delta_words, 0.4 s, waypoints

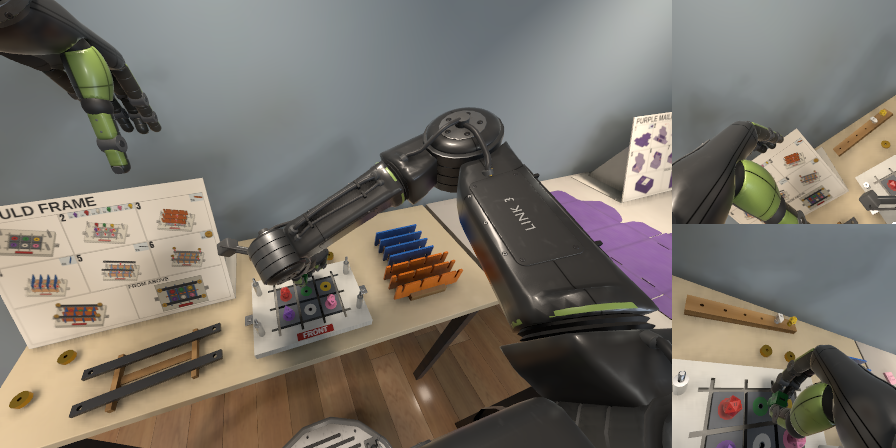R -74 458 319, 0 100 -1, 23 1 97, 12, tips 15 32 124, 24 58 126, 6 60 125, -10 43 56, -22 42 51. L -245 120 282, 0 100 0, 29 0 -96, 96, tips 15 12 123, 21 -106 124, 4 -106 125, -13 -107 122, -28 -104 102. Base. Camera 544, 0 68 74, 100 0 0

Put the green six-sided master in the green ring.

R right 2 down 16 away 2 cw 5 close 12t502510497i499494498m500497499r500500500l501499501 L right 0 tipaway 0 B500500500
